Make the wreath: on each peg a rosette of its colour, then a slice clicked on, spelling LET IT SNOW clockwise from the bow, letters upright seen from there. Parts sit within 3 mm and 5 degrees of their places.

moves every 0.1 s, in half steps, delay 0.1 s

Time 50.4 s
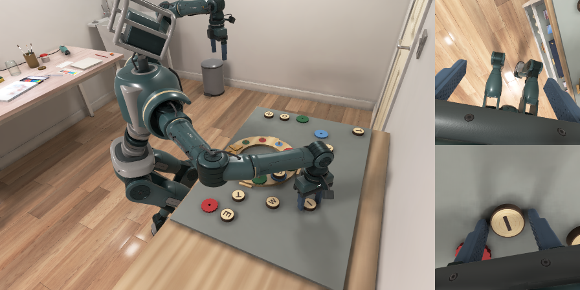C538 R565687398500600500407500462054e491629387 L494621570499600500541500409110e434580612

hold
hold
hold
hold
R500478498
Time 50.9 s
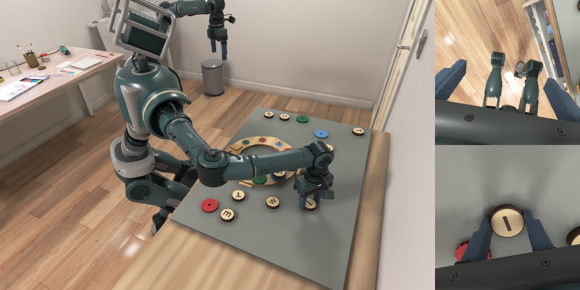C538 R565687398500600500407500462045e491629387 L494621570499600500541500409110e434580612

R500456502
R500444516500496500500
R499446536500488500500
R499456566500480500500
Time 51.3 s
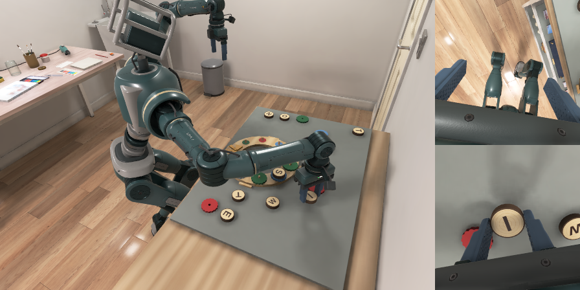C538 R565677402500600500409500459045e492628387 L494621570499600500541500409110e434580612

R497470594500472500500
R495486610500466502500
R494496614500464502500
R496500617500464500500
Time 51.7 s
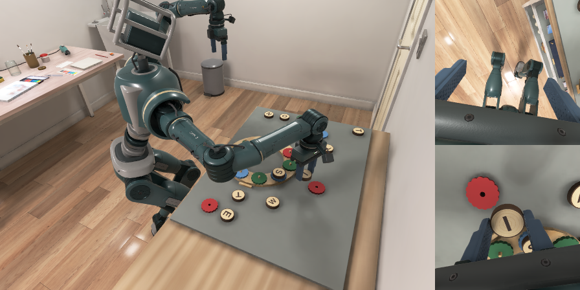C538 R565673424500600499421500438045e498628392 L494621570499600500541500409110e434580612

R496500615502466500500
R494500612502466500500e545492539 Le500500500
R495500604500468500500
R497500578500476500500
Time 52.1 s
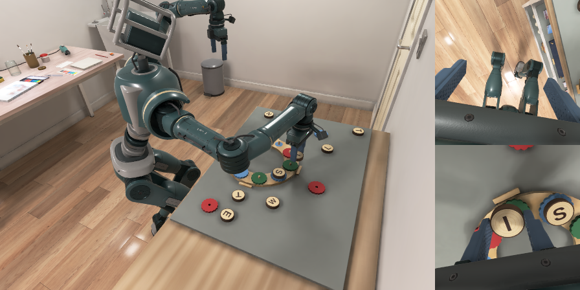C538 R564673448500600499439500420045e508627400 L494621570499600500541500409110e434580612

R499502548502486500500
R499500522502494500500
hold
R500500500
